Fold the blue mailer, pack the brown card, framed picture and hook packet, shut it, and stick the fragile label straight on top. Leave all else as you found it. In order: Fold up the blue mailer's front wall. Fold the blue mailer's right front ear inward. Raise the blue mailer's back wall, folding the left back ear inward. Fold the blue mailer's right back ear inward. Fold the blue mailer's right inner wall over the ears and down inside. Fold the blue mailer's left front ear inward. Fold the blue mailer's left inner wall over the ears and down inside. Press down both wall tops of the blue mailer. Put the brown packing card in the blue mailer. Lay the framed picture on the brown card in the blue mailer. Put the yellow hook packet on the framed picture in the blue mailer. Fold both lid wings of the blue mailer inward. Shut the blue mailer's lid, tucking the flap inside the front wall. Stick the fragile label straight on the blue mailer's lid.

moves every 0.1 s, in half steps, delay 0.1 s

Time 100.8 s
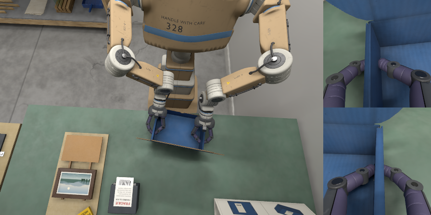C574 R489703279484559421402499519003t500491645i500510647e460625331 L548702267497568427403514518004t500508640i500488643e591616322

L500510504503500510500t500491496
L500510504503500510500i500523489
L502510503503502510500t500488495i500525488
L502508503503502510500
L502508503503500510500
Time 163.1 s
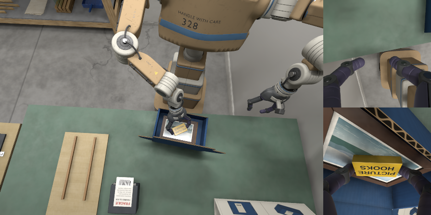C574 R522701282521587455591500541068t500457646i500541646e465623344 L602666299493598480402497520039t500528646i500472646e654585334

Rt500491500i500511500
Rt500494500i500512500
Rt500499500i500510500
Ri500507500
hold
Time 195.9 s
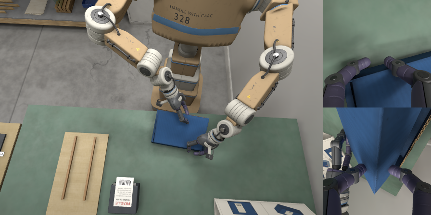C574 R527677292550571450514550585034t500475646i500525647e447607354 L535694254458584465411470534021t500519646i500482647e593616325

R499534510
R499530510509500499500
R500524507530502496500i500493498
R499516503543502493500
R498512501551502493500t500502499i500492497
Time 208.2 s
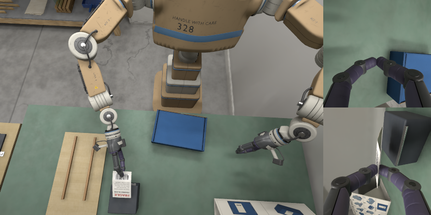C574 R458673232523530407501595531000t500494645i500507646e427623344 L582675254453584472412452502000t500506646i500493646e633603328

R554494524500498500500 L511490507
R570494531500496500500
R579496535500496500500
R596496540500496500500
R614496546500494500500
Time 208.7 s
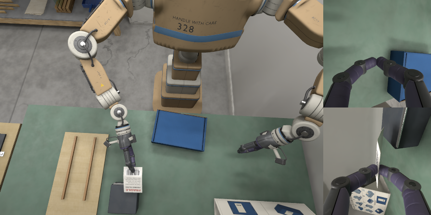C574 R471673238525530408500595531000t500494645i500507646e428621344 L583674255453584472413452502000t500506646i500493646e634602329

R617496549500494500500e540498476
R622496553500494500500
R622494553500494500500
R621496551500494500500
R621496551500494500500
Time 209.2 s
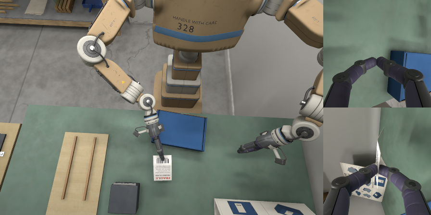C574 R502672250529531409499595532000t500494645i500507646e437621338 L583674255453584472413452502000t500506646i500493646e634602329

R619496550e572510476
R617494551502496499500e576510478
R616494550500494500500
R603496544500494500500
R585496538
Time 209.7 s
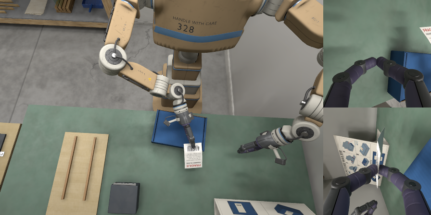C574 R534672262533531411497595532000t500494645i500507646e455625332 L584674255453584472413452502000t500506646i500493646e634602329

R562496530502498499500
R540496520500498500500
R533496516500498500500 L498496504
R533498516500498500500
R534496517500498500500
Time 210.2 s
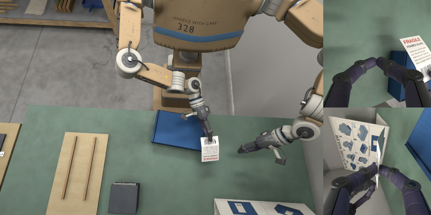C574 R551672268535532412496595532000t500494645i500507646e467628331 L584674255453584472413452502000t500506646i500493646e634602329

R531496517i500487493
R516496511
hold
hold
hold
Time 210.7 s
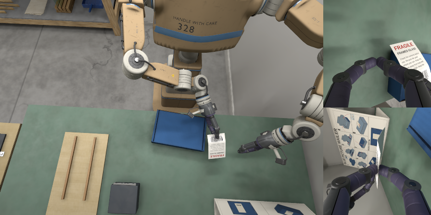C574 R557672271536532412496595532000t500494645i500506646e472630331 L584674255453584472413452502000t500506646i500493646e634602329

hold
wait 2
R497498502 L497496502
hold
hold
L498498504
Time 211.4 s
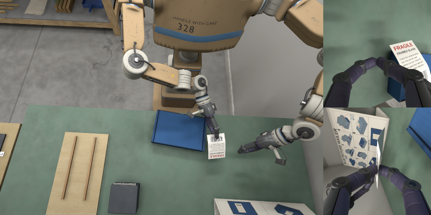C574 R557672271536532412496595532000t500494645i500506646e472630331 L583674255453584472413452502000t500506646i500493646e634602329

hold
B498500495
B491498482
R496496505 B482496465
B474495449
B468495438
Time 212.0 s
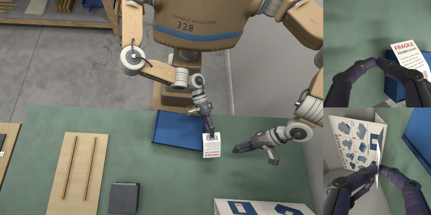C574 R549672273531532411498594533000t500494645i500506646e468630339 L575674256451584474413451507000t500506646i500493646e630602328

B468495438
B470495442
B476496454
L500500500 B485497469
hold
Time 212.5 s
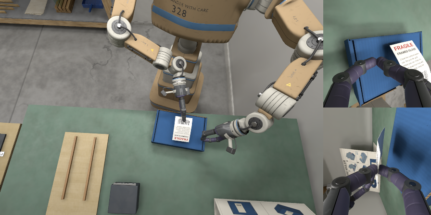C574 R521672290513532406504595532000t500494645i500506646e455630370 L543673268447584484416452525000t500506646i500493646e610602326

hold
hold
hold
hold
hold
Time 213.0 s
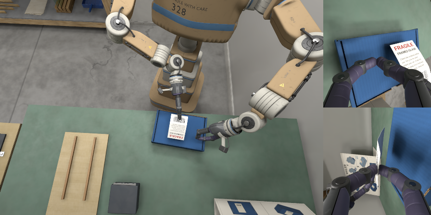C574 R518672292510532406505594532000t500494645i500506646e454630374 L539674269447584486417452526000t500506646i500493646e608602326

hold
hold
R500514496508500498500
R501530490517502497500 L494498506
R500536493517502497500 L468506510
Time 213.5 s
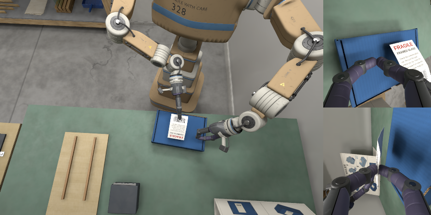C574 R518673291511534406506594534000t500494645i500506646e454631374 L539674269447584486417452526000t500506646i500493646e609602326

R500532500515500498500 L439518515
R500528507512500497500 L420526518500502500500
R499526510511500498500 L417528517
R500524512515500498500 L422528518
R502518511519500496500 L436530517
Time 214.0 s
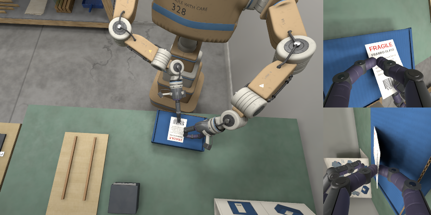C574 R518682291511545411508588546000t500494645i500506646e456637375 L525679272447584487417451527000t500506646i500493646e596606326

R501510509512500497500 L461530512497502499500
L484532507
L498530504
L500526504
L500516504
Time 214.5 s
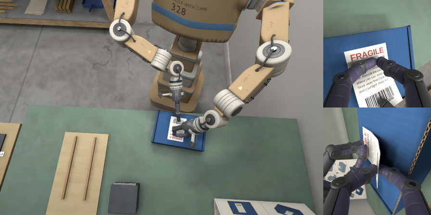C574 R519686292512552416509584554000t500494645i500506646e456639375 L515688273447584487417452528000t500506646i500493646e587613327

hold
hold
Lt500497498i500499500
Rt500505498i500490495
Rt500502499i500496498
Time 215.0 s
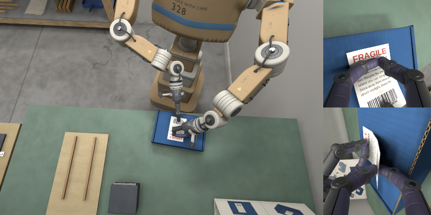C574 R519686292511552416509584553000t500494645i500506646e456639375 L515689273447584486417452529000t500508646i500496644e587614327

Rt500499500i500501500 Li500498501
Rt500497500i500503500 Lt500497499
Rt500495500i500505500
Rt500487500i500512500 Lt500498499
Rt500489500i500513500
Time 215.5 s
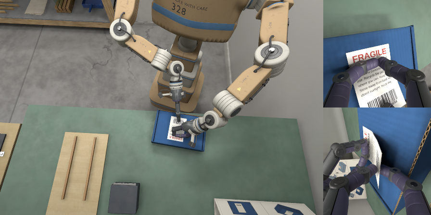C574 R519686292512552416509584553001t500492646i500509646e456639375 L515689273447584486417452529000t500508645i500496644e587614327

Ri500512500 Li500497502
Ri500511500
hold
Ri500510501 Lt500498499
Ri500510501
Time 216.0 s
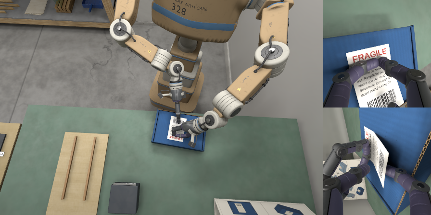C574 R519685291511552416510584553020t500481646i500517645e456639375 L515689273447584486417452529000t500509645i500496644e587614327

hold
R500500507
R500498504i500510502 Lt500498499i500496502
R500496504
R500494507
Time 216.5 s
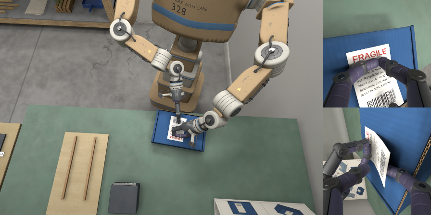C574 R519685291511552416510584553023t500481646i500520646e456639375 L515689273447584486417452528000t500509645i500496643e587614327

R499494505
R501494506i500504501
R501494513
R502496520i500501500
R504496523502498499500i500499499 Lt500499499i500495502
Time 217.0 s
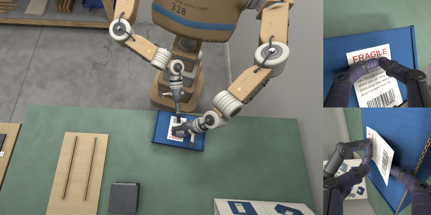C574 R519684292511552415510584553028t500481646i500525648e456639375 L515689273447584486417452528000t500509645i500496643e587614327

R506496526i500498499 L500504504500498500500
R505496527503500501500i500497499
R503496524i500497499
R504496526i500496499
R503494528
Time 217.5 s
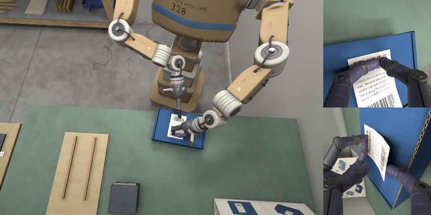C574 R520683298511553416509583554025t500481646i500522647e455640376 L515689274447583486417452528000t500510645i500497643e587614327

R506484545
R510476559497500499500i500498500
R510474559496500500500
R507478547496500500500
R505486527
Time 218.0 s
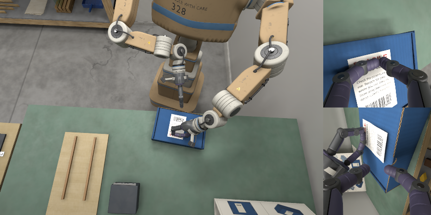C574 R522679310512552415509584553022t500481646i500519647e453645379 L515689274447584486417452528000t500510645i500497643e587614327

hold
hold
hold
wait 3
Li500494502
hold
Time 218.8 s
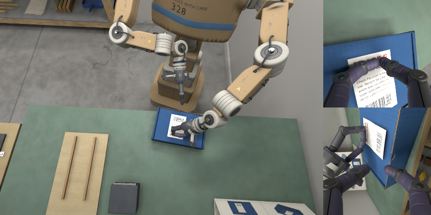C574 R522678312512551415509585552021t500481646i500518647e453647379 L515689274447583486417452528000t500510645i500497642e587614327

Li500494503
Lt500499499
Li500494503
hold
hold
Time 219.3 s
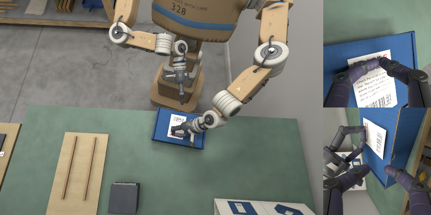C574 R522678312512551415509585552021t500481646i500518647e453647379 L515690274447583486417452528000t500510644i500497642e587614327

hold
hold
hold
Lt500498500
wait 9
Re500490496
Re505470485
Re509450476
Re512440474
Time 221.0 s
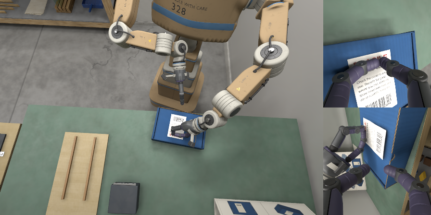C574 R522678312512551415509585552021t500481646i500518647e454644378 L515690274447584486417452528000t500510645i500497642e587614327

Re518432475
Re522428478
R490494506e513430483 L504504507
R459486510505502501500e480454493 L505504520
R430478516507502500500e442474509 L507506535502502499500
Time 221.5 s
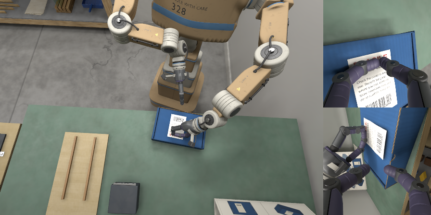C574 R522678312512551415509585552021t500481646i500518647e457627372 L515690274447583486417452528000t500510645i500497642e587614327

R407470520509502499500 L505506544
R399466523511502498500 L505506548
R406470521509502499500 L506506550
R420474518507502500500 L510508552
R441480514507500500500 L510508552
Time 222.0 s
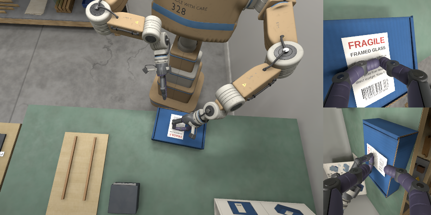C574 R499672317511557418511581558021t500481646i500518647e438620378 L516690283447583486417452529000t500510645i500497642e596612325

R462484511504500500500 L512506551
R481490507 L511506549
L510506536
L504504507
L498504478
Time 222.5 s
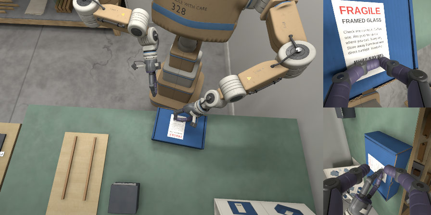C574 R490669319511559420511579560021t500481646i500518647e429618383 L518690293447583486417452529000t500510645i500497642e603611325

L495502461
L495502456
L495502456
L495502456
L496504458
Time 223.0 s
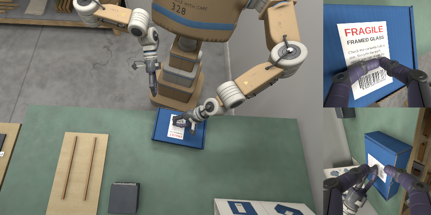C574 R490669319511559420511579560021t500481646i500518647e429618383 L516690285447584488417452528000t500510645i500497642e597612325

L496504458
L495502461
L498502469
L500504484
L502504496
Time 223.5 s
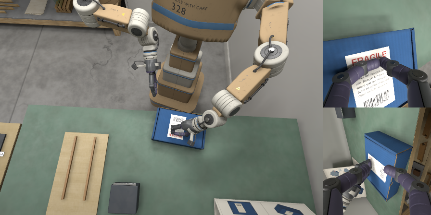C574 R490669319511559420511579560021t500481646i500518647e429618383 L515690274447584488417452528000t500510645i500497642e586614327

hold
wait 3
R504498502
hold
hold
hold
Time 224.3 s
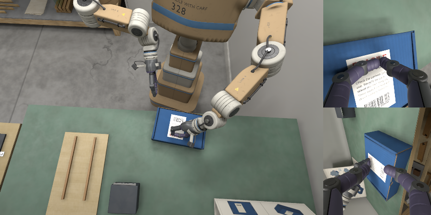C574 R490669319511559420511579560021t500481646i500518647e429618383 L514690274447584487417452528000t500510645i500497642e585615327

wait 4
Rt500499501i500502500 L504498502
Rt500491501i500509500 L507470503t500501500i500490504
L516440504t500512501i500481505
Rt500493500 L550432510t500521501i500476503
L585446514t500521501i500479502
L605458516t500512500i500487501
